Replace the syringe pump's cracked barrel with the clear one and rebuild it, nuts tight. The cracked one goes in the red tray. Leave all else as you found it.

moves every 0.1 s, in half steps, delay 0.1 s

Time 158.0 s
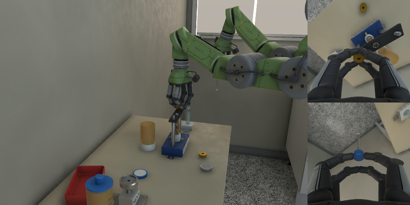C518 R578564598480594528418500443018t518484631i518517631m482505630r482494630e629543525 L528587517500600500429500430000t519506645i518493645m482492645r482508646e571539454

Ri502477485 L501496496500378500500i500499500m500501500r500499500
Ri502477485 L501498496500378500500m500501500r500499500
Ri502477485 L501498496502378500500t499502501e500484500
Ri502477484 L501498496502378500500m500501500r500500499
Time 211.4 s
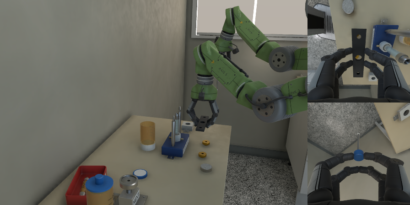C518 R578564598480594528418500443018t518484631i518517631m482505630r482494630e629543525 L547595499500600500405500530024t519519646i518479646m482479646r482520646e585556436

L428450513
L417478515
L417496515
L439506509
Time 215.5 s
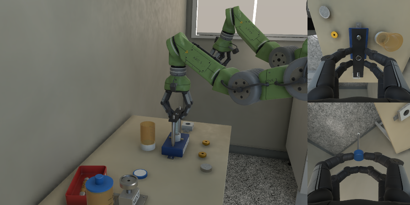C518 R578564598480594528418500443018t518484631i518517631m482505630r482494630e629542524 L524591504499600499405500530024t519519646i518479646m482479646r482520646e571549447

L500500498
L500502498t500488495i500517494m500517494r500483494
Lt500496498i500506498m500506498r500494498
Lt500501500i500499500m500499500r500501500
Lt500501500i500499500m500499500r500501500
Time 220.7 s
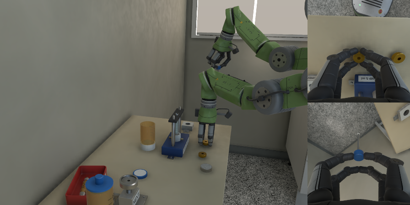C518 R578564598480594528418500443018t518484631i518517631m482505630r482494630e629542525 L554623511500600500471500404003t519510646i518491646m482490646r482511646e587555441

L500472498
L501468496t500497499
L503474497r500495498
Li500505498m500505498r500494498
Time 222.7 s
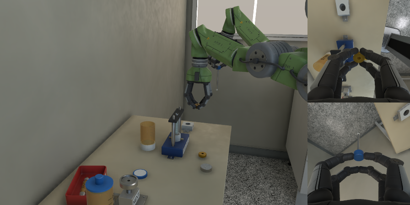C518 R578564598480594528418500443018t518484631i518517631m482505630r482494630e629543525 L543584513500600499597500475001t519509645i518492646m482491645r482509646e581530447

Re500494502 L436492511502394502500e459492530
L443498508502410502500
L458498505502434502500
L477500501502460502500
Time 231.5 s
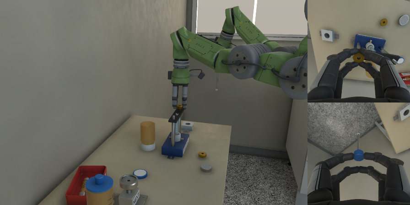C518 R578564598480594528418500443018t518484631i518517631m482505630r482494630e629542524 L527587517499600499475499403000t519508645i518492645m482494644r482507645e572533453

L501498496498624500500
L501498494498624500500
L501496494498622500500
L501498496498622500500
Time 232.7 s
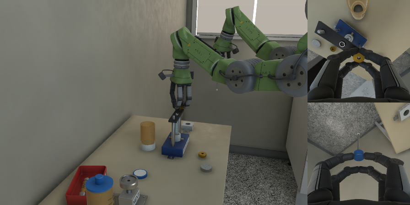C518 R578564598480594528418500443018t518484631i518517631m482505630r482494630e629542524 L528587517499600499480501598000t519508645i518492645m482494644r482507645e570544455

L501496496500530500500t499503500i500500499m500498500r500501499
Lt499508501i500493501m500491502r500508501
Lt499508502i500492502m500490502r500509502
L500498498500500500500t500507502i500492502m500490502r500509502
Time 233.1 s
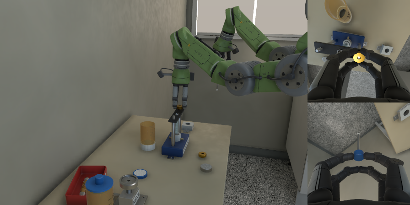C518 R578564598480594528418500443018t518484631i518517631m482505630r482494630e629542524 L528587517499600499514501599005t519511645i518490645m482491645r482510645e570545455

Lt500503501r500505501
Lt500501500i500499500m500498500r500501500
L501498496500492500500t500499500m500501500r500499500
L501498496500450500500
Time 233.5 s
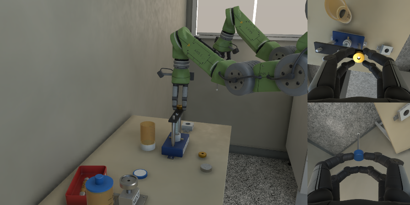C518 R578564598480594528418500443018t518484631i518517631m482505630r482494630e629542524 L528587517499600499514501599018t518517647i518483647m482482647r482518646e570545455

L501498496502404500500
L503498497502382500500
L503498497502378502500
L501498496502376502500
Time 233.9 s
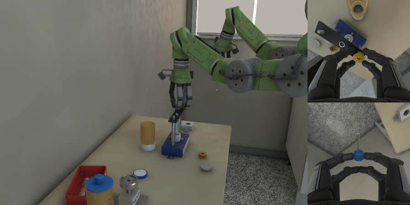C518 R578564598480594528418500443018t518484631i518517631m482505630r482494630e629542524 L528587517499600499459500591017t518516647i518483647m482484646r482517646e570542455

L501500496502376500500
L501500496502376500500
L500498498502378500500
L502498498502378500500
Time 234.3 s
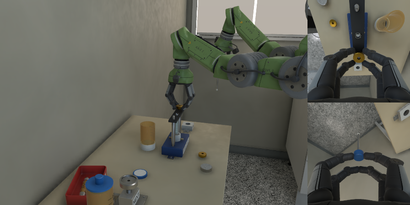C518 R578564598480594528418500443018t518484631i518517631m482505630r482494630e629542524 L527587517499600499403499524017t518516647i518483647m482484646r482517646e571538454

L501498496502376500500e500486500
L501498496502376500500
L501498496502378500500
L501498496500378500500
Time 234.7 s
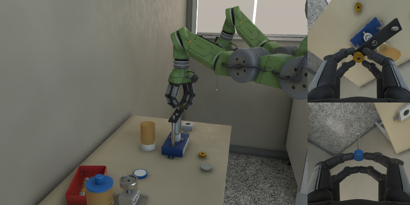C518 R578564598480594528418500443018t518484631i518517631m482505630r482494630e629542524 L527587517499600499421499439017t518516647i518483647m482484646r482517646e571534453

L501498496500378500500
L500498498502376502500e500486502
L503500497502376502500e500498500
L503498497502376500500e498502502
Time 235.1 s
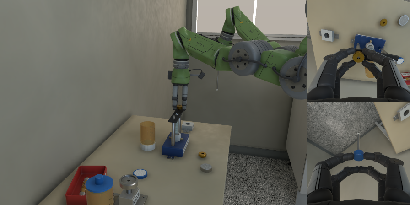C518 R578564598480594528418500443018t518484631i518517631m482505630r482494630e629542524 L527587517499600499498499400017t518516647i518483647m482484646r482517646e572530453

L501496496502378500500
L501498496502378502500e500496500
L500498498502376502500e500500502
Re498498502 L500500498502376500500e498508502
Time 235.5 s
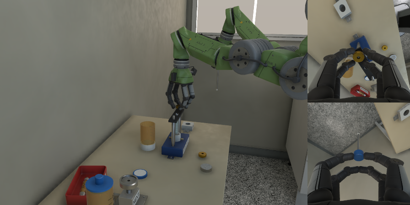C518 R578564598480594528418500443018t518484631i518517631m482505630r482494630e629542524 L528587517499600499576500436017t518516647i518483647m482484646r482517646e572529453

L500498498502376500500
L501500496502376500500
L501498496502386502500t500497500i500503500m500502500r500498500
Rt500513493i499477484 L503498497502428502500t500494500i500505500m500505500r500496500
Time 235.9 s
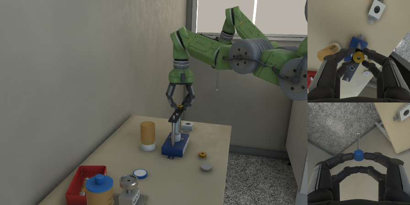C518 R578564598480594528418500443018t518484631i518517631m482505630r482494630e629542524 L527587517499600499598501520017t518516647i518483647m482484646r482517646e571528453

Ri499477484 L503498497500472500500i500505500r500496500
Ri499477484 Li500504500m500504500r500496500
Ri499477484 L501498496500510500500t500496498i500505498m500504498r500495498
Ri499477484 L501498496500552500500t500493496i500510495m500509496r500491496
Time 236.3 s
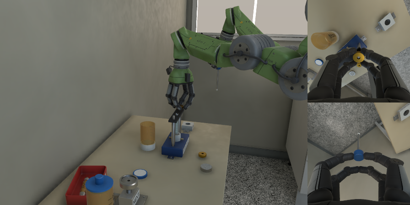C518 R578564598480594528418500443018t518484631i518517631m482505630r482494630e629542524 L528587517499600499586501551008t518512647i518487647m482488647r482513646e572526453

Ri499477484 L501498496500596500500t500494497i500509496m500508497r500493497
Ri499477484 L501498496500618500500t500494497i500509496m500508497r500492497
Ri499477484 L501498496500622500500t500493497i500511496m500509496r500491496
Ri499477484 L503498497498622498500t500492497i500512495m500511495r500489495
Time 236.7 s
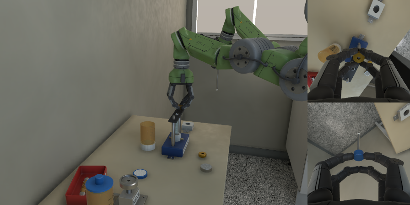C518 R578564598480594528418500443018t518484631i518517631m482505630r482494630e629542524 L527587517499600499600501507002t519509645i518491645m482492645r482510645e572529453

Ri499477484 L503496497498624498500t499491496i500514494m500512494r500487494
Ri499477484 L501496496498624500500t499490495i500516492m500514493r500486493
Ri499477484 L501496496500624500500
Ri499477484 L503496497498624500500t499491496i500515493r500487494
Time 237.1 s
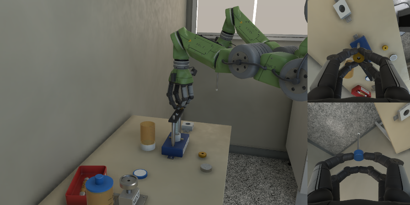C518 R578564598480594528418500443018t518484631i518517631m482505630r482494630e629542524 L527587517499600499559500419000t519507645i518491645m482493644r482508644e572532453

Ri499477484 L503496497498624500500
Ri499477484 L501496496498624500500
Ri499477484 L501496496498622498500
Ri499477484 L501496496498622498500t499493497i500513494m500511495r500489495
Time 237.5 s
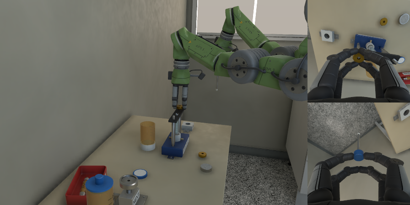C518 R578564598480594528418500443018t518484631i518517631m482505630r482494630e629542524 L527587517499600499484499401000t519506645i518492645m482493644r482508644e571536454

Ri499477484 L501498496500624500500t499494497i500511495m500509496r500490496
Ri499477484 L501496496500624500500t499495497i500510495m500508496r500491496
Ri499477484 L501496496498624500500t499496498i500509496m500507497r500493497
Ri499477484 L501498496498624500500i500508497m500506497
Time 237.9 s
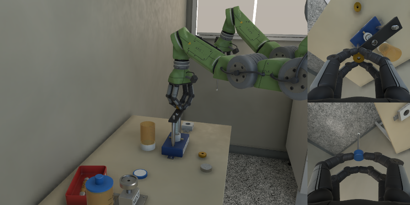C518 R578564598480594528418500443018t518484631i518517631m482505630r482494630e629542524 L528587517499600499408499460000t519507645i518491645m482493645r482508645e571540454

Ri499477484 L501498496498624500500t499495497i500510495m500508496r500491496
Ri499477484 L501498496498622500500t499494497i500511495m500509496r500490496
Ri499477484 L501498496498622500500
Ri499477484 L501498496500622498500t499492496i500514493m500512494r500488494
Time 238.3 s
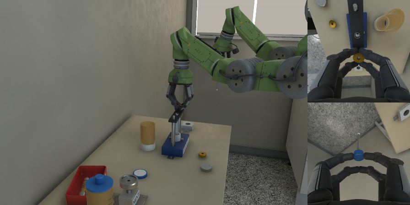C518 R578564598480594528418500443018t518484631i518517631m482505630r482494630e629542524 L528587517499600499412499547000t519507645i518491645m482493645r482508645e570543455

Ri499477484 L501498496498624498500t499491496i500515493m500513494r500487494
Ri499477484 L501496496498624500500m500513493r500486493
Ri499477484 L501496496500616500500
Ri499477484 L501496496500574500500t499496497i500509495m500508496r500491496
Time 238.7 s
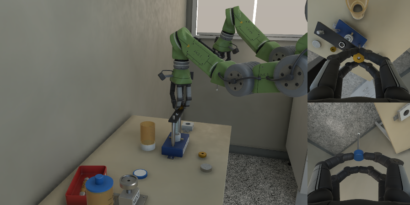C518 R578564598480594528418500443018t518484631i518517631m482505630r482494630e629542524 L528587517499600499482501598000t519507645i518492645m482493644r482508644e570546456

Ri499477484 L501496496500530500500t499504500i500500499m500498500r500501500
Ri499477484 Lt499509501i500493501m500491502r500507502
Ri499477484 Lt499509502i500492502m500490502r500508502
Ri499477484 Lt499508502i500492502m500491502r500508502
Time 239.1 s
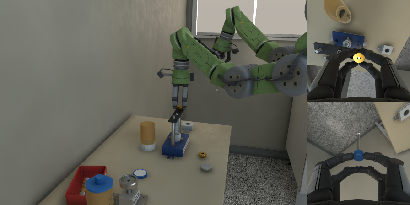C518 R578564598480594528418500443018t518484631i518517631m482505630r482494630e629542524 L528587517499600499515501599005t519511645i518490645m482491645r482510645e570547456

Ri499477484 Lt500503501i500496501
Ri499477484 Lm500499500r500501500
Ri499477484 Lt500499500m500501500
Ri499477484 L501498496500474500500i500501500
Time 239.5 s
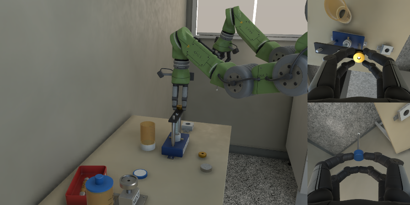C518 R578564598480594528418500443018t518484631i518517631m482505630r482494630e629542524 L527587517499600499515501599018t518518647i518483647m482483646r482517647e570547456

Ri499477484 L503498497502426500500t500499500
Ri499477484 L503498497502390500500
Ri499477484 L501498496502378500500
Ri499477484 L501498496502376502500
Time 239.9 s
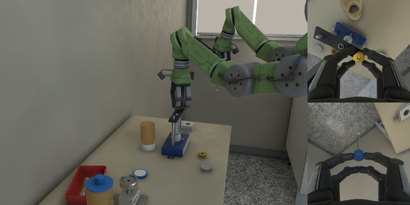C518 R578564598480594528418500443018t518484631i518517631m482505630r482494630e629542524 L528587517499600499470500595017t518516647i518484647m482484646r482517646e570545455

Ri498477484 L501498496502378502500
Ri498477484 L500498498502378500500
Ri498477484 L500498498502378500500
Ri498477484 L501500496500376500500e500486500
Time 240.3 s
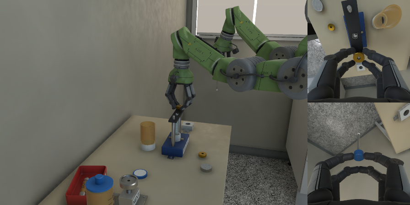C518 R578564598480594528418500443018t518484631i518517631m482505630r482494630e629542524 L528587517498600499412499547016t518516647i518484647m482484646r482517646e571541454

Ri498477484 L501498496502376500500
Ri498477484 L501498496502378500500
Ri498477484 L501498496502378500500
Ri498477484 L503498497502376500500
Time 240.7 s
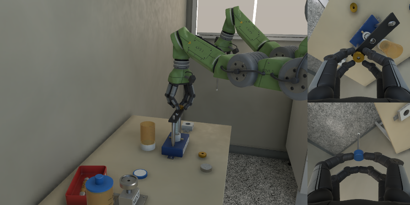C518 R578564598480594528418500443018t518484631i518517631m482505630r482494630e629542524 L527587517499600499414499450016t518516647i518484647m482484646r482517646e571538454

Ri498477484 L503498497502376500500
Ri498477484 L502498498502378500500
Ri498477484 L500498498502378500500
Ri498477484 L500498498502376502500e498484502
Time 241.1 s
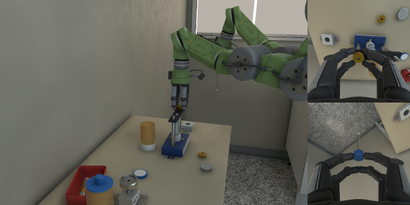C518 R578564598480594528418500443018t518484631i518517631m482505630r482494630e629542524 L528587517499600499485499401016t518516647i518484647m482484646r482517646e572533453

Ri498477484 L501498496502376500500e498496502
Ri498477484 L501498496502378500500e498500502
Ri498477484 L501498496502378500500e497500503
Ri498477484 L501498496502376502500e497500503
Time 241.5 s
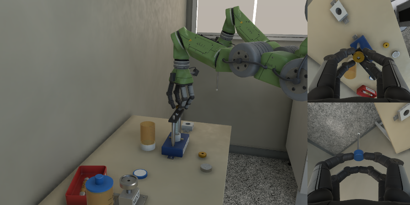C518 R578564598480594528418500443018t518484631i518517631m482505630r482494630e629542524 L528587517499600499568500427016t518516647i518484647m482484646r482517646e572531453

Ri498477484 L501498496502376502500e497500503
Ri498477484 L501498496502376500500e497502503
Ri498477484 L500498498502376500500
Ri498477484 L500500498502404500500t500495500i500505500m500504500r500495500
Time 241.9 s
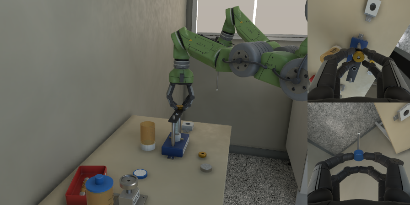C518 R578564598480594528418500443018t518484631i518517631m482505630r482494630e629542524 L528587517499600499600501507016t518516647i518484647m482484646r482517646e572531453

Ri498477484 L503498497500452500500
Ri498477484 Lt500495500i500505500m500504500
Ri498477484 Lt500497499i500503499m500503499r500497499
Ri498477484 L501500496500528500500t500494497i500508496m500508497r500492497
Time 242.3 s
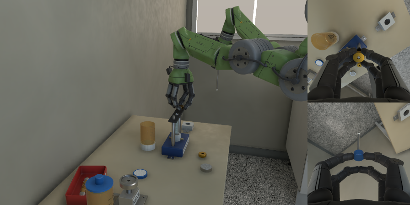C518 R578564598480594528418500443018t518484631i518517631m482505630r482494630e629542524 L528587517499600499587501550008t518512647i518488647m482487646r482513646e572529453

Ri498477484 L501500496500576500500i500509496
Ri498477484 L501500496500610500500t500495497m500507497r500493497
Ri498477484 L501498496500622500500t500494498i500509497m500507497r500492497
Ri498477484 L501498496498624500500t500493497i500511495m500509496r500490495
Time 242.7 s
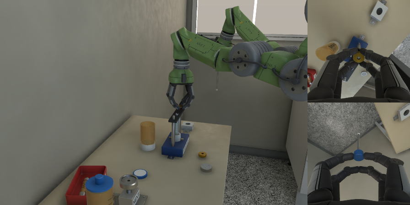C518 R578564598480594528418500443018t518484631i518517631m482505630r482494630e629542524 L528587517499600499600501506003t519509645i518490645m482491645r482509645e572531453

Ri498477484 L501498496498624500500t500492496i500513494m500511495r500489494
Ri498477484 L501498496498624498500t499492496i500514493m500512494r500487494
Ri498477484 L501496496498622498500t499491495i500516492m500514493r500486493
Ri498477484 L501496496498622500500t499491496
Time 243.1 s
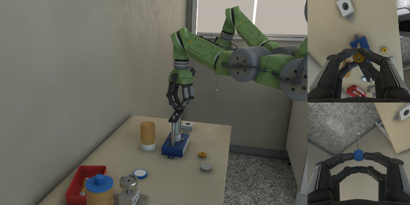C518 R578564598480594528418500443018t518484631i518517631m482505630r482494630e629542524 L528588517499600499566500425000t519507644i518491645m482492644r482508644e571535453

Ri498477484 L503496497500624500500
Ri498477484 L503496497500624498500i500515493
Ri498477484 L501496496498624498500
Ri498477484 L501496496498624500500
